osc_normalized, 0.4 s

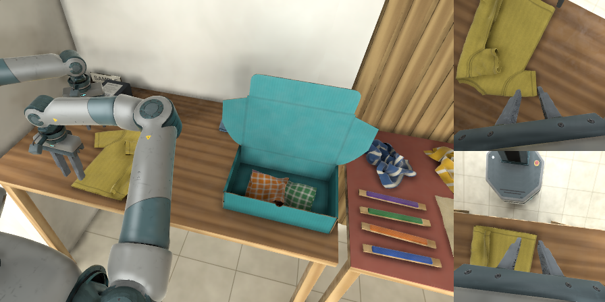R 469 198 62, 0 0 -100, 3 100 0, 44. L 701 251 77, 1 -3 -100, -54 84 -3, 44. Base. Camera -55 -430 840, 70 15 -70, 24 -97 3

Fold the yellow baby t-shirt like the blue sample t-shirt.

[0.000, 0.000, 0.000, 0.000, 0.000, 0.000, 0.31, 0.000, 0.004, -0.002, 0.003, 0.009, 0.001, 0.31, 0.000, 0.000, 0.000]
